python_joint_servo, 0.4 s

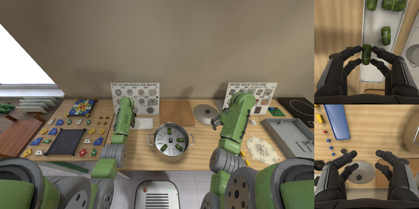R joints 30 -12 79 45 121 146 1, 455 -412 202, 0 0 -100, 0 100 0, 43, tips 18 -30 146, 18 30 146, -18 30 146, -18 -30 146. L joints 0 6 39 53 134 123 -38, 552 210 71, 0 7 -100, 100 7 0, 22, tips 18 19 146, 18 -19 146, -18 -20 146, -18 18 146. Torso joints 844. Base. Head 0 49. Camera 112 -1 827, 65 0 -76, 0 -100 0
right.servo_j([0.523, -0.217, 1.387, 0.786, 2.118, 2.552, 0.024])
right.gripper.move(0.043)
right.move_thumb(0.018, -0.030, 0.146)
right.move_index(0.018, 0.030, 0.146)
right.move_middle(-0.018, 0.030, 0.146)
right.move_ring(-0.018, -0.030, 0.146)
left.servo_j([-0.008, 0.108, 0.687, 0.932, 2.330, 2.144, -0.671])
left.gripper.move(0.022)
left.move_thumb(0.018, 0.019, 0.146)
left.move_index(0.018, -0.019, 0.146)
left.move_middle(-0.018, -0.020, 0.146)
left.move_ring(-0.018, 0.018, 0.146)
torso.move(0.844)
base.move(0.000, 0.000, 0.000)
head.move(0.001, 0.861)

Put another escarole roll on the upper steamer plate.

right.gripper.move(0.044)
left.servo_j([-0.007, 0.107, 0.695, 0.932, 2.324, 2.154, -0.679])
left.gripper.move(0.018)
left.move_thumb(0.018, 0.017, 0.145)
left.move_index(0.018, -0.017, 0.145)
left.move_middle(-0.018, -0.018, 0.146)
left.move_ring(-0.018, 0.016, 0.146)
head.move(-0.002, 0.861)
